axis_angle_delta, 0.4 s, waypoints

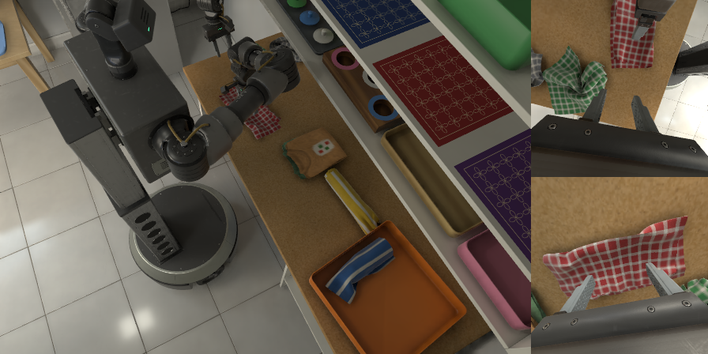R 453 50 889, 5 0 -100, -4 100 -1, 90. L 475 248 992, 3 -28 -96, -100 8 -5, 45. Base. Camera -63 -752 2175, 27 35 -90, 82 -57 2

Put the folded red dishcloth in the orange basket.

right position: 0.1 -0.6 -3.5; rotation: 0.23 0.66 0.72 2.3
left position: 0.0 0.0 0.0
base: 0.0 0.0 0.0
